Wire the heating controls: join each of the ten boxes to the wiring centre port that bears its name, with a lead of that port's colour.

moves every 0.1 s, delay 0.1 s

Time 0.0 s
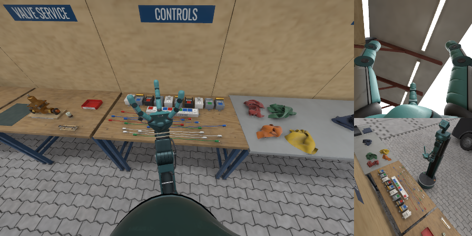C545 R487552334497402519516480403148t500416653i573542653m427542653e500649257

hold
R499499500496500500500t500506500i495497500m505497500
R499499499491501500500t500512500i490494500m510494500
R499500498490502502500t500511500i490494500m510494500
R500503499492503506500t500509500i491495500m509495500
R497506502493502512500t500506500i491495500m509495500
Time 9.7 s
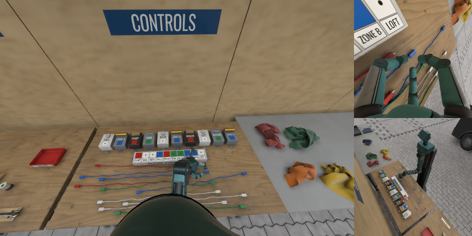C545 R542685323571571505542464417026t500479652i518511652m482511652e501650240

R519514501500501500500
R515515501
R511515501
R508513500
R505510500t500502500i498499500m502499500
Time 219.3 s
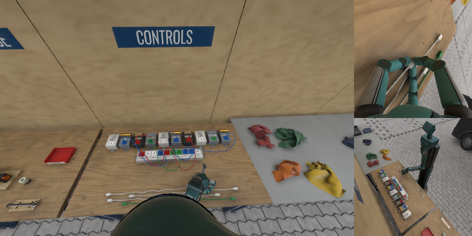C545 R560713309571570501536465413011t500486651i510505651m486508651e498649236

R500503499
R500495499
R498484499
R494473500
R493473499t500507496i498499499m510494495
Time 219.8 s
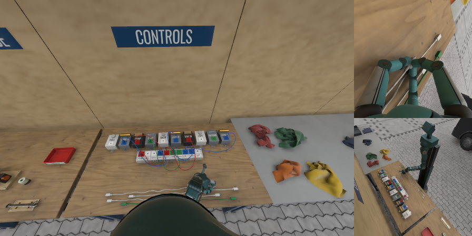C545 R559711308571571500536465414006t500486651i504502647m487508651e497649234

R495484499t500507497
hold
hold
hold
hold
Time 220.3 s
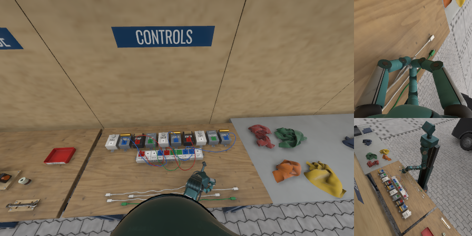C545 R558704308571571501536465413006t500486652i503502647m486508652e496649232

hold
R494490502498495498500
R488479505494489497500t500511494i495497497m514492492
R483473506490482495500t500512494i494496496m515491491
R481473507488477494500
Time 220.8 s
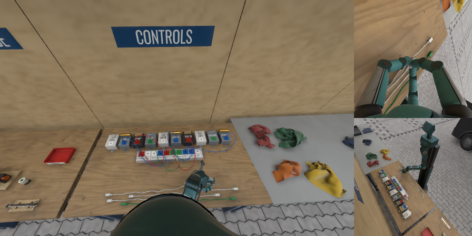C545 R555700309572569503541461417006t500486652i503502647m486508651e496649231

R480476507487474493500m516491491
R480479507486473492500t500514492i492495494m518490489
R480483506486473492500t500516491i490494492m520488487
R481484507486474492500t500517490i488493491m522487485
R481486507487474492500
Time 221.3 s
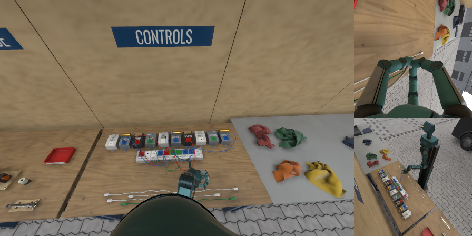C545 R545688313575562521564439453005t500486651i503502646m487508651e498648228

R480486508487474492500i489494493
R479489507487473492500t500515492i492496495m519489488
R479489508487473492500t500513494i498499500m517490490
R480491507487474491500t500515492i497498499m519489488
R480492508488474491500t500517491i495497497m521487486
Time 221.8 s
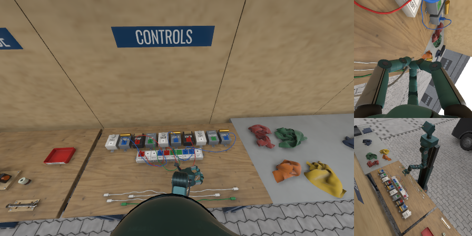C545 R535681317569559542565424501003t500486652i500500645m487507651e500648228

R479493508488473491500t500516491i496498497m519488487
R479494508489473490500t500517490i494497496m520487486
R478495508489473489500t500513493i501500500m515490491
R479495508490474489500m515490490
R479495508490474488500i499499500m516489490
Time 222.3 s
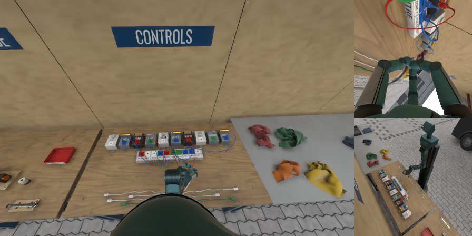C545 R523678321555558560540419543003t500486652i500500645m487507651e502649231

R479496509491474488500i498499499m515489490
R478497509491473487500m515489490
R478497509492473487500i499499499m515489490
R478497509493474486500m515489490
R478496509493474486500m515489490
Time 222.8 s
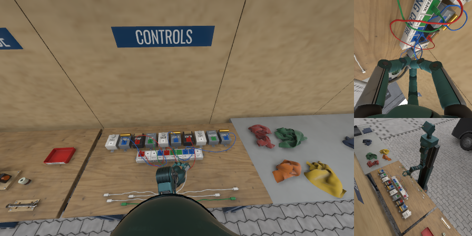C545 R512675326536558573496423564003t500486652i501501646m487507651e504649234

R478496510493474485500m515489490
R477496510493474485500i499499500m515489491
R476496510494474484500m514489490
R476496510494474484500m514488490
R476496510494475483500m515488490
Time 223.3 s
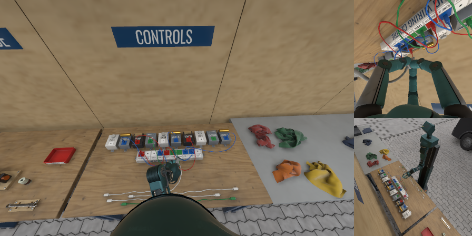C545 R500674331517560578448438559003t500486652i501501646m487507651e504650238

R476496510494475483500m514488490
R476497511494475483500m514488490
R476497512494475483500m514488490
R476499511494475482500t500513494i495497497m516491491
R476500511494475482500
